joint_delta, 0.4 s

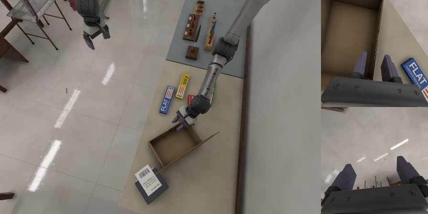R joints 45 39 -51 93 55 -95 123, 544 -262 289, 6 0 -100, 99 12 6, 94. L joints 8 -4 20 78 21 -52 136, 530 290 75, 62 -17 -77, -26 -97 0, 36. Torso joints 584. Base. Camera 822 388 923, -33 -25 -91, -68 73 4

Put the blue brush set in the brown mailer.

R500501500501500500501500 L436483487655512434515500 B500500500
